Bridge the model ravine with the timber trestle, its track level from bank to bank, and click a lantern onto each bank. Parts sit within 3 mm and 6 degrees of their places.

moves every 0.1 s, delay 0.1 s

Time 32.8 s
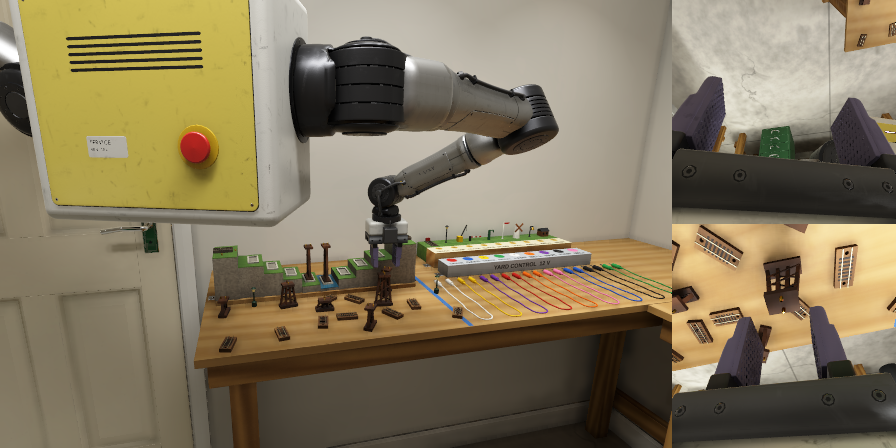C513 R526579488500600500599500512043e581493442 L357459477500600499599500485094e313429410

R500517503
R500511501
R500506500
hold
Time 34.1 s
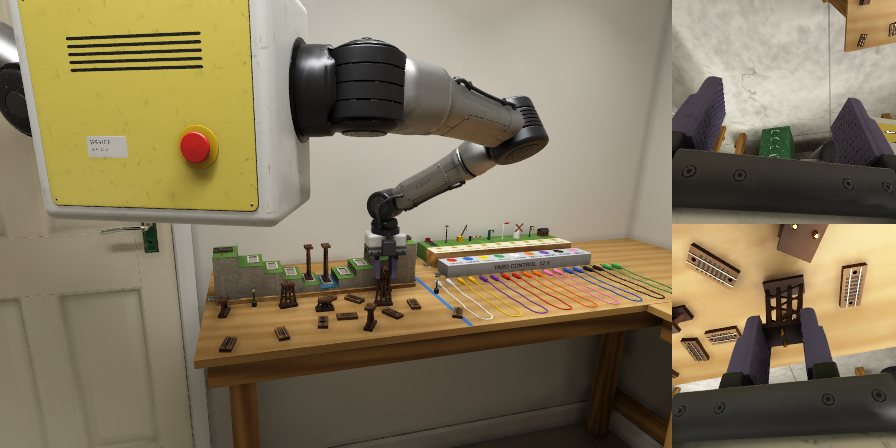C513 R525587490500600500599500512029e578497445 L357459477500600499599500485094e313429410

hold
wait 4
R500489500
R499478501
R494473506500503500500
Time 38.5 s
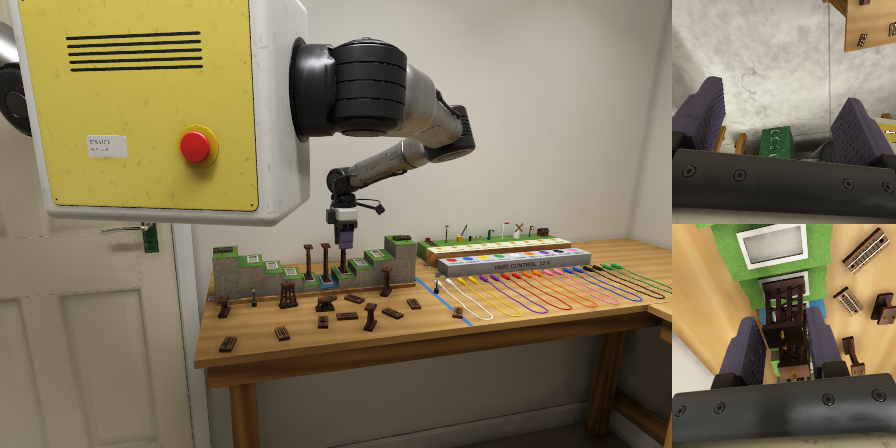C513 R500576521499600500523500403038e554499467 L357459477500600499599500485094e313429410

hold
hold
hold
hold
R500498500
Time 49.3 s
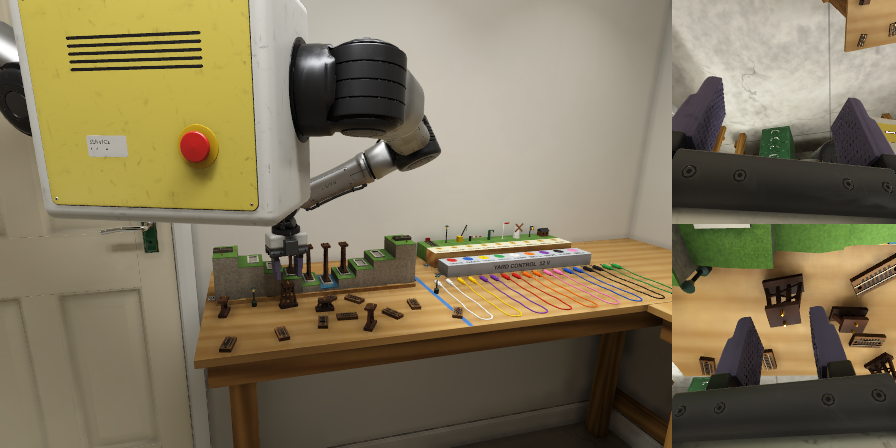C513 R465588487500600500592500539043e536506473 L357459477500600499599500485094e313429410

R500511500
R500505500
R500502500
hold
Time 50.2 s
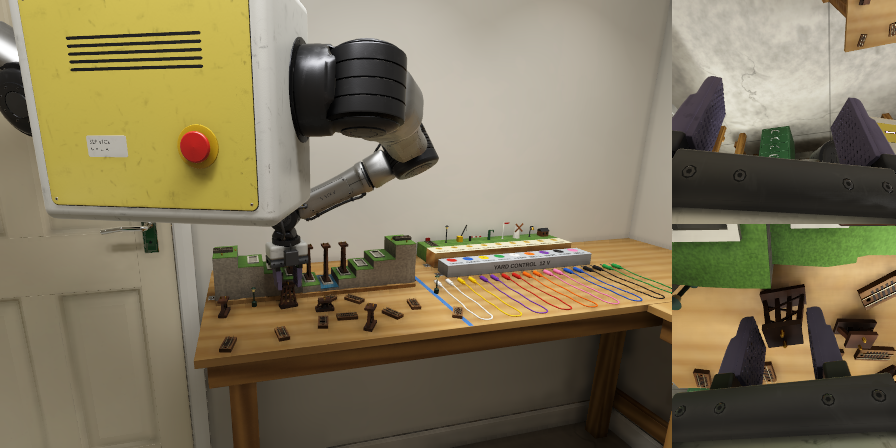C513 R465592487500600500592500539030e536508473 L357459477500600499599500485094e313429410

hold
R500500500
hold
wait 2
R501491501500501500500
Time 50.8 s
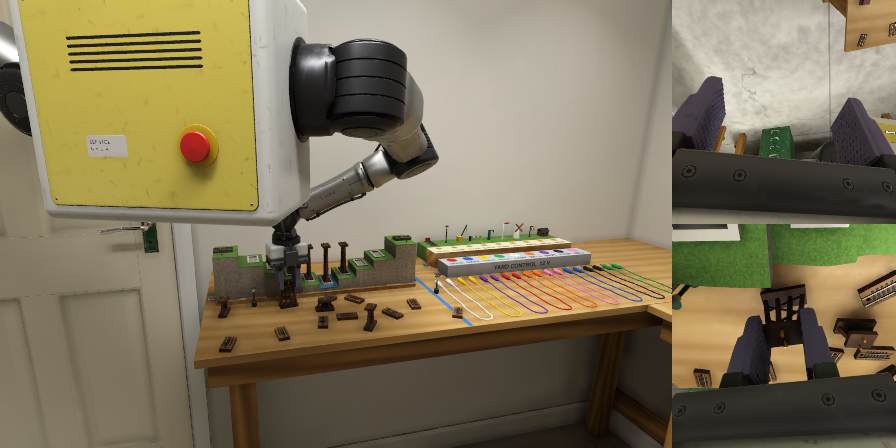C513 R465592487500600500592500539029e536508473 L357459477500600499599500485094e313429410

R505482503500503500500
R519478508500511500500
R533479513500521500500
R542482517500530500500
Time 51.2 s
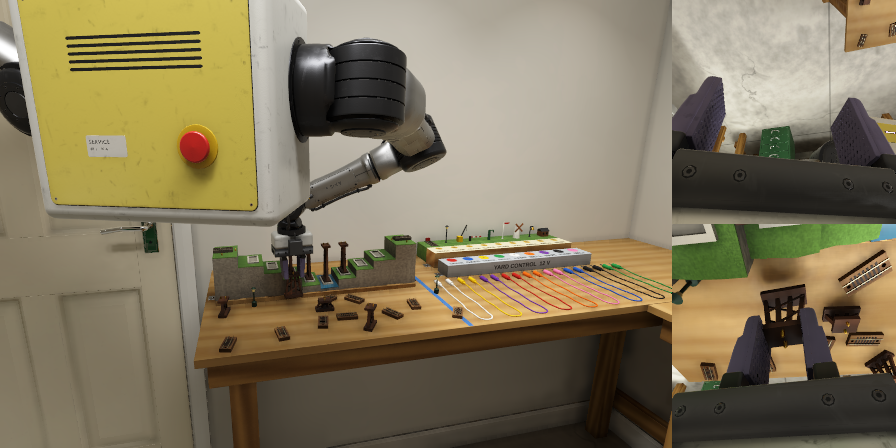C513 R472584490500600500597500524029e543502471 L357459477500600500599500485094e313429410

R543485519500534500500
R542487518500536500500
R540488516500537500500
R538489515500537500500
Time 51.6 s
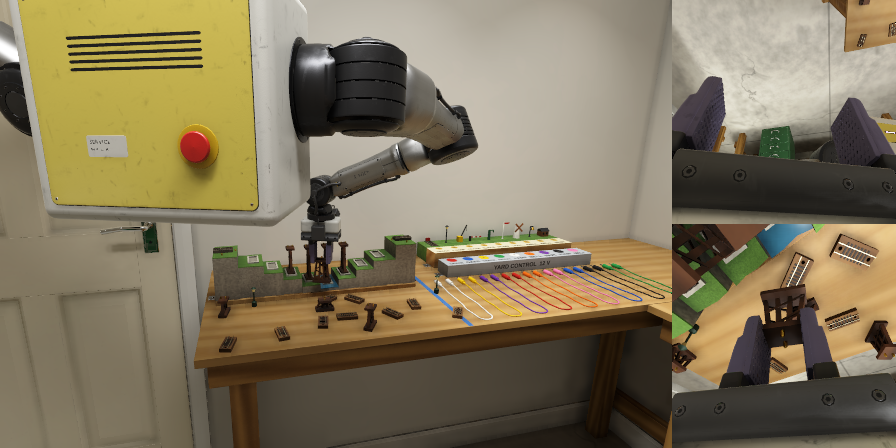C513 R490578498500600500596500471029e557499464 L357459477500600500599500485094e313429410

R537489516500536500500
R537489517500536500500e518493487
R537488519500537500500e515492489
R534488524500535500500e510493493
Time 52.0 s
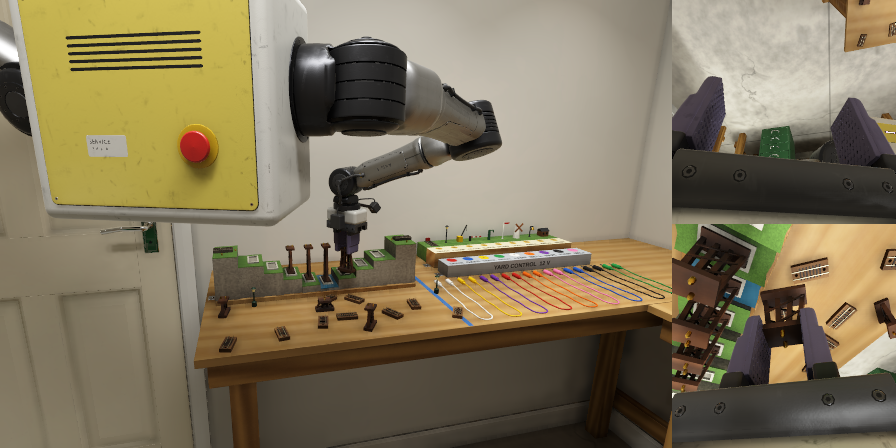C513 R506573505499600500567500426029e566496458 L357459477500600500599500485094e313429410

R529490529500532500500
R515494533500527500500
R503498534500522499500
R496503527500515499500
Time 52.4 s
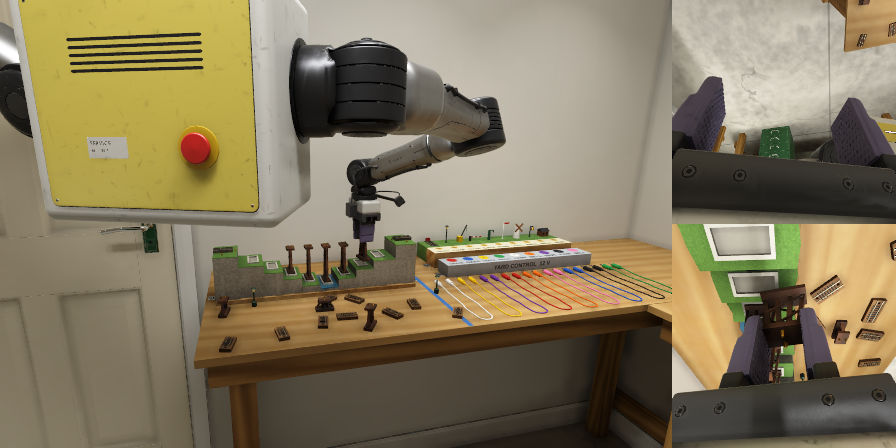C513 R513570519500600499531500405029e563496460 L357459477500600500599500485094e313429410

R496506517501508500500
R498507508501503500500
R499506503
R500503500500500500500
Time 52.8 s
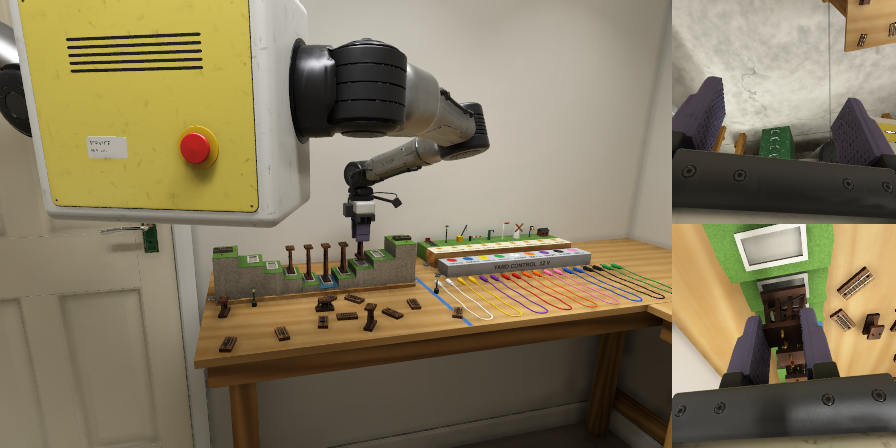C513 R512573524500600500523500403029e559498463 L357459477500600499599500485094e313429410

hold
R500500500
hold
R500501500
R500502500
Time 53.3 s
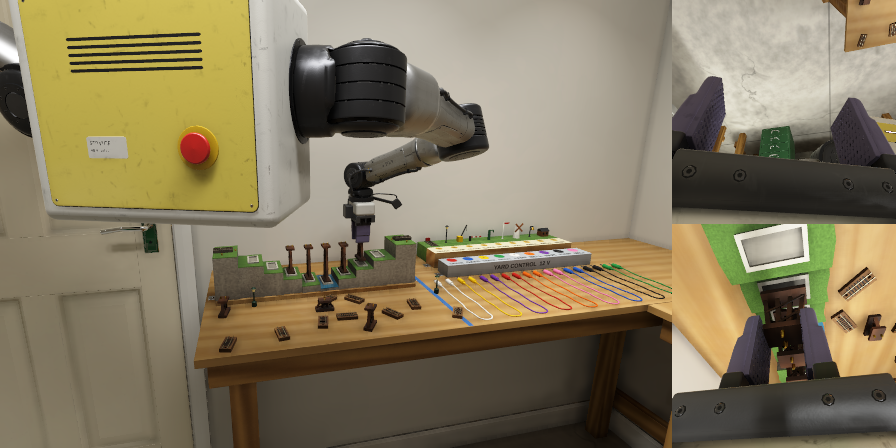C513 R512573524500600500523500403029e559498463 L357459477500600499599500485094e313429410

R500504500
R500505500
R500505499
R500505500
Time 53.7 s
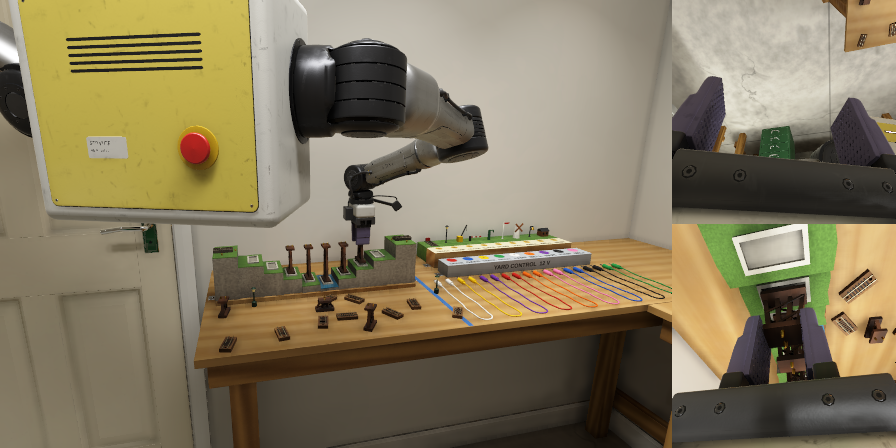C513 R512575524500600500523500403029e559499463 L357459477500600499599500485094e313429410

R500505500
hold
hold
R500500500500500500510
R500500500500500500509
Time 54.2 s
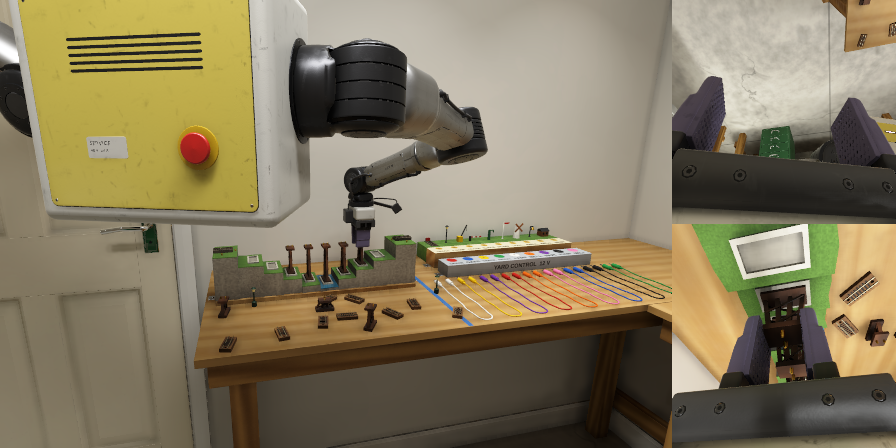C513 R512576523500600500523500403029e559500463 L357459477500600499599500485094e313429410

hold
hold
hold
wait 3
R500491500
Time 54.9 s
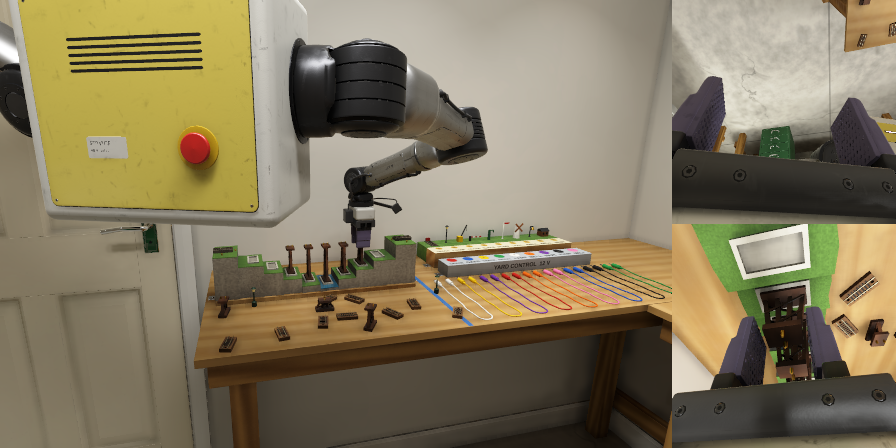C513 R512576523500600500523500403038e559500463 L357459477500600499599500485094e313429410

R500482500500500500505
R500479496
R500483489500501500500
R501493476500504500500
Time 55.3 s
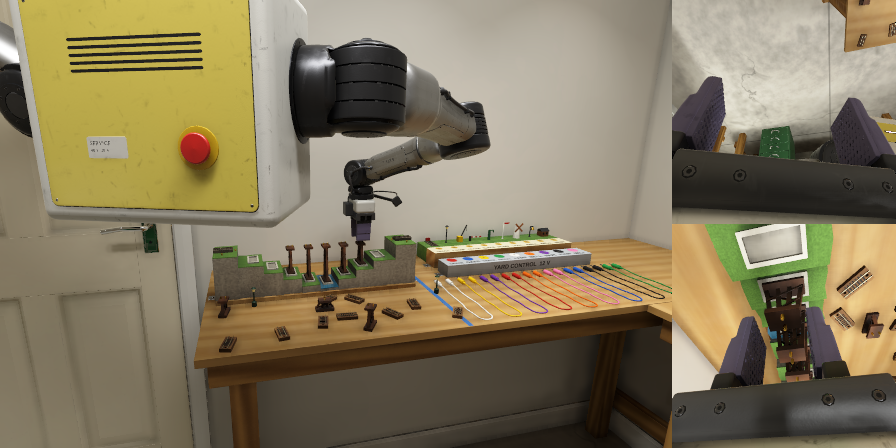C513 R512569522500600500523500403038e562496461 L357459477500600500599500485094e313429410

R501505463500507500500
R502515448499511500500
R502518441499516500500e525503475
R502518437500519500500e524506473
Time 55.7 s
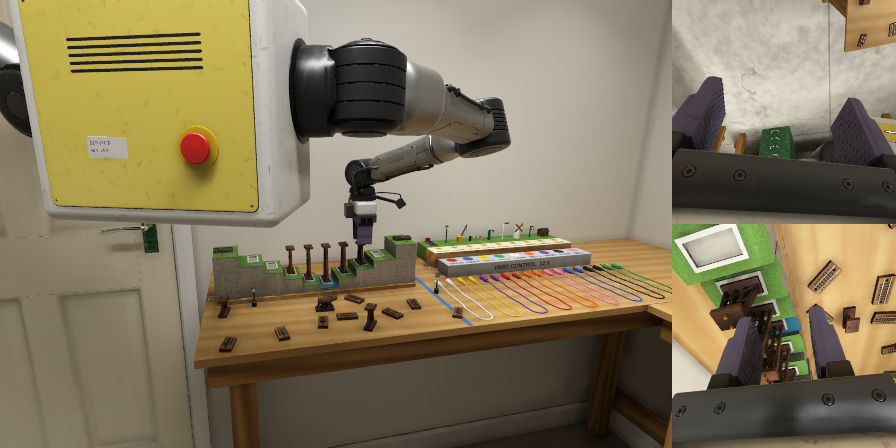C513 R513572505500600500510500401043e572497452 L357459477500600500599500485094e313429410

R502518437500520500500e523510471
R502519438499520500500
R502517442499519500500
R501515450500514500500
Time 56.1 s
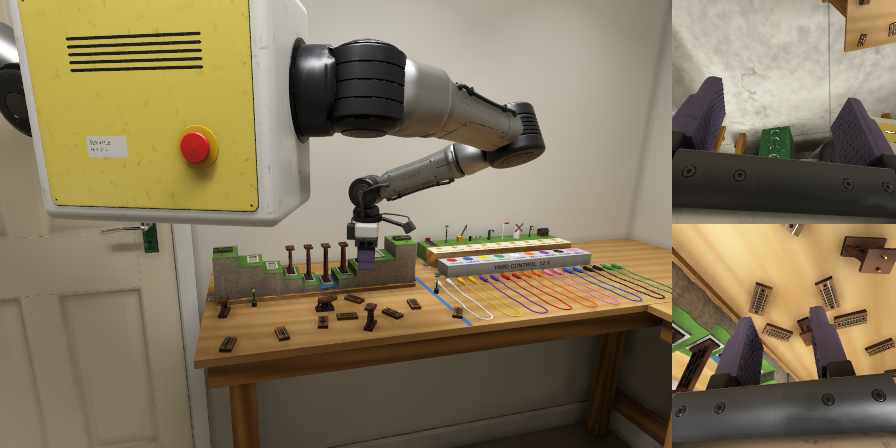C513 R514580478500600500481500402043e581502440 L357459477500600500599500485094e313429410

R501512460500510500500
R501508473499506500500
R501505482499504500500
R500503489
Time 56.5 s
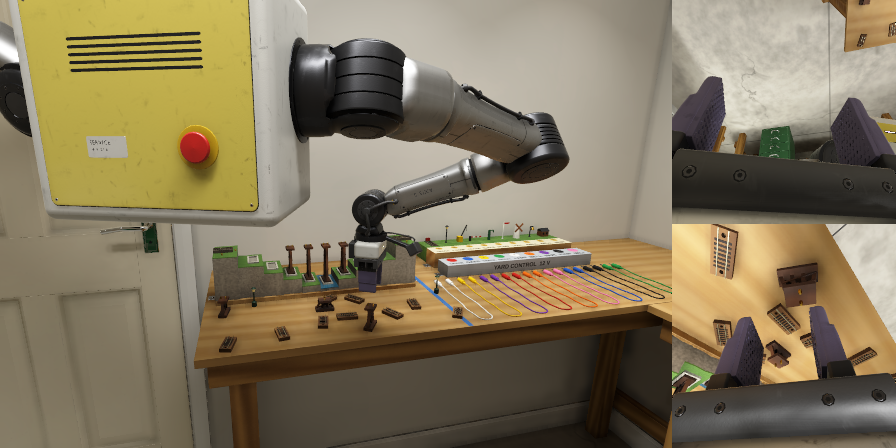C513 R515584463500600500468500405043e584506433 L357459477500600499599500485094e313429410

R500503493500501500500
hold
R500500499
hold
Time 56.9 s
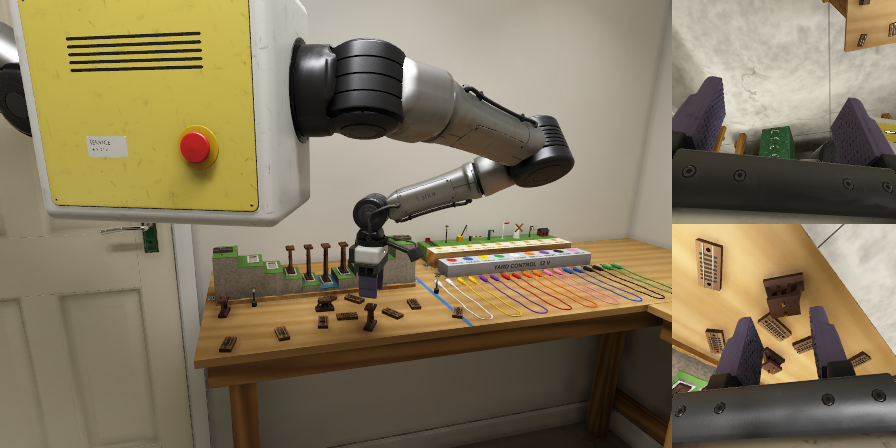C513 R515585460500600500467500406043e585506432 L357459477500600499599500485094e313429410

hold
R500506500e498500503
R500513500
R500519500
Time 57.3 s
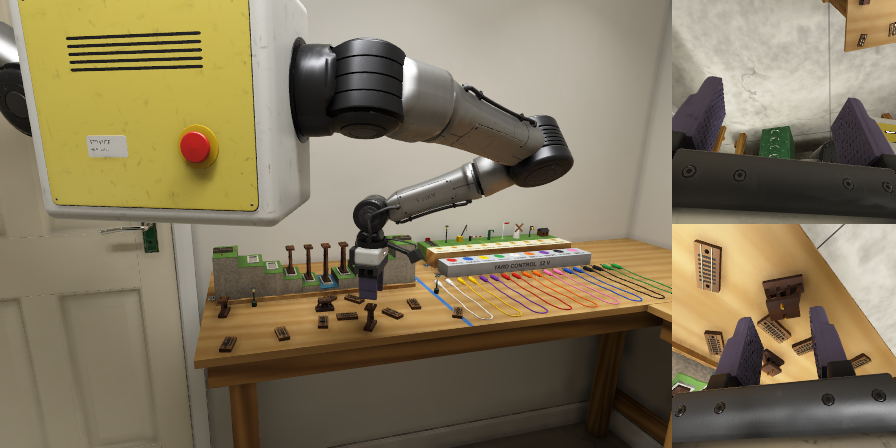C513 R515588460500600500467500406043e584507433 L357459477500600499599500485094e313429410

R500521500
R500517500
R500510500
R500505500
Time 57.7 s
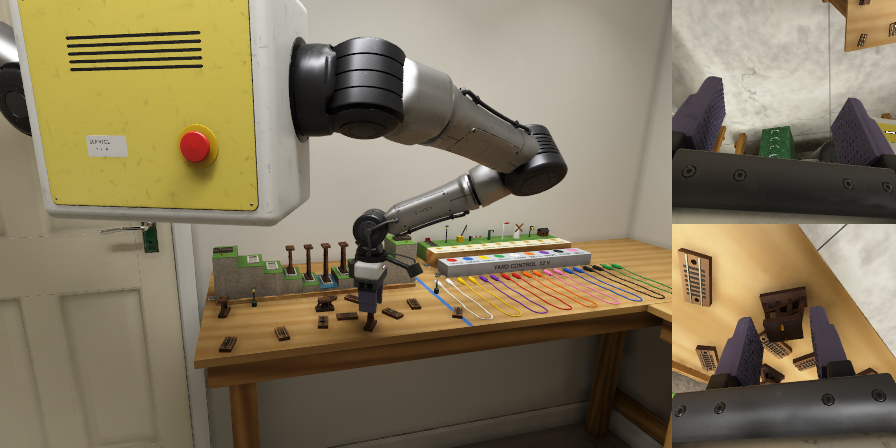C513 R515594460500600500467500406043e583510434 L357459477500600499599500485094e313429410

hold
hold
R500500500500500500460
R500500500500500500460
R500500500500500500460
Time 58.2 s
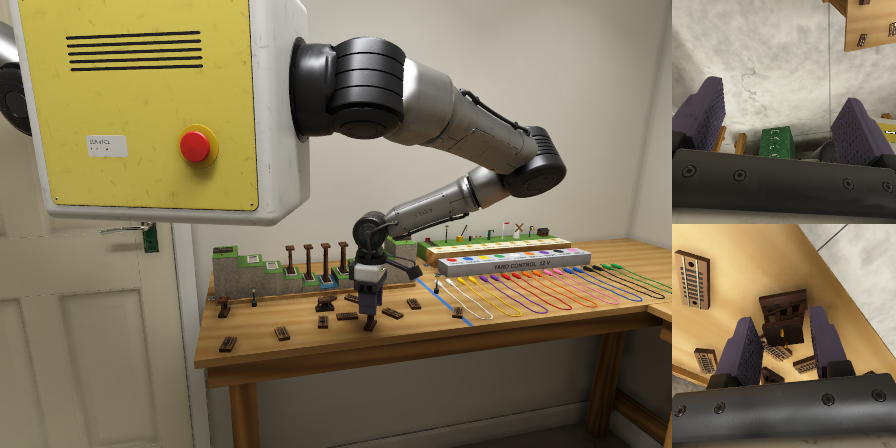C513 R515595460500600500467500406040e582511434 L357459477500600500599500485094e313429410

R500500500500500500460
hold
hold
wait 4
R499490501
